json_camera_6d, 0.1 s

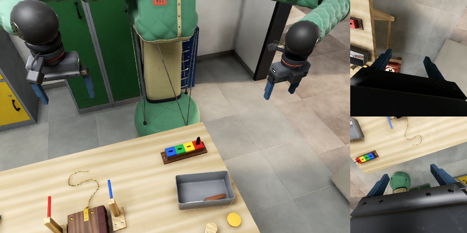R -289 -56 658, 0 67 75, -98 16 -14, 110. L 355 -82 826, 2 66 75, 96 -23 18, 85. Camera 798, 0 -67 -74
{"right": {"position": [-0.289, -0.056, 0.658], "rotation": [0.215, 0.728, -0.651, -0.977, 0.159, -0.145], "gripper": 0.110}, "left": {"position": [0.355, -0.082, 0.826], "rotation": [-0.287, -0.715, 0.637, 0.958, -0.227, 0.176], "gripper": 0.085}}

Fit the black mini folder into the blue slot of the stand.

{"right": {"position": [-0.289, -0.055, 0.658], "rotation": [0.215, 0.728, -0.651, -0.977, 0.159, -0.144], "gripper": 0.110}, "left": {"position": [0.316, -0.064, 0.830], "rotation": [-0.495, -0.635, 0.594, 0.864, -0.432, 0.258], "gripper": 0.045}}
